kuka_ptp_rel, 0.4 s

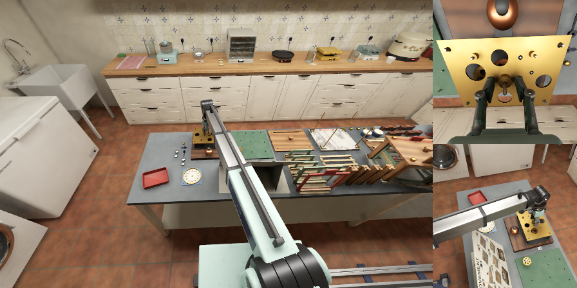R joints -13 86 190 190 0 -86 13, 865 188 108, 0 0 -100, 0 100 0, 42. Torso joints 711. Base. Head -2 48. Camera 34 167 900, 67 -3 -74, -4 -100 0

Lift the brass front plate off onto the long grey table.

PTP_REL {A1 0.00, A2 -0.06, A3 0.1, A4 0.1, A5 0.01, A6 0.03, A7 -0.01}
GRIP(0.0)
